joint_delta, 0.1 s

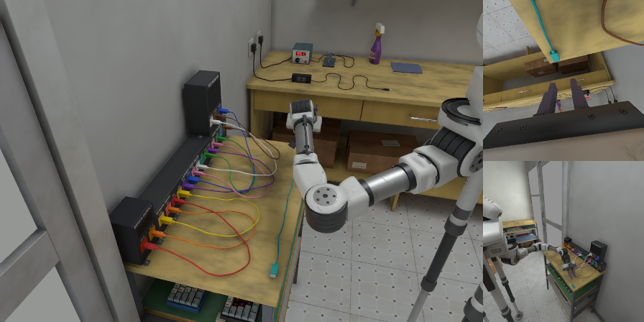R joints -41 77 84 120 -92 -57 15, 638 -293 90, 0 -72 -70, 100 0 0, 27. Torso joints 573. Base. Camera 525 847 721, 25 -79 -56, -96 -29 -2

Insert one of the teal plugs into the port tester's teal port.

R512485525503537519483500 B500500500
